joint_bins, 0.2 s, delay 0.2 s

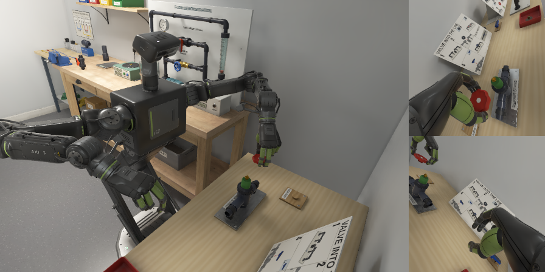R joints 51 105 -39 130 97 -37 10, 406 -323 221, 31 14 -94, 86 38 34, 30, tips 15 24 124, 24 69 125, 7 70 125, -10 40 66, -21 39 60. L joints 109 45 -97 101 100 -57 8, 506 111 196, 0 0 -100, -66 75 0, 49, tips 15 -11 125, 24 -75 125, 6 -75 125, -10 -42 56, -22 -41 51. Torso joints 394. Base. Camera 773 -592 713, -52 68 -51, 77 64 5

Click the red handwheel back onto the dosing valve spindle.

128 128 128 128 128 128 129 80 128 128 128 128 128 128 128 128 128 128 128 128 128 128 128 127 115 125 131 111 130 159 91 128 128 128 128 128 128 128 128 128 128 128 128 128 128 128 128 128 128 128
